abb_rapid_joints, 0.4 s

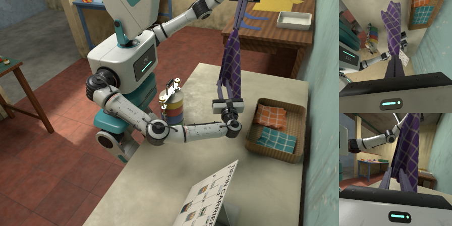R joints 69 14 -75 50 -10 79 -98, 494 89 210, -38 91 17, 92 39 0, 27. L joints 116 30 -65 44 125 -111 129, 513 159 454, -2 -71 -71, 100 -3 1, 2. Torso joints 285. Base. Camera 661 -837 855, -33 67 -66, 92 39 -6
T_ROB_R: MoveAbsJ [69.1,14.3,-75.5,50.3,-9.9,79.4,-98.1], vmax, fine, tool0;
T_ROB_R: g_MoveTo 26.8;
T_ROB_L: MoveAbsJ [115.8,29.8,-64.8,44.1,125.4,-111.0,129.3], vmax, fine, tool0;
T_ROB_L: g_MoveTo 1.5;
Set_torso [284.8];
Set_base [0.0,0.0,0.0];

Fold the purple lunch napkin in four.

T_ROB_L: MoveAbsJ [115.8,29.8,-64.8,44.0,125.4,-111.0,129.2], vmax, fine, tool0;
T_ROB_L: g_MoveTo 0.0;
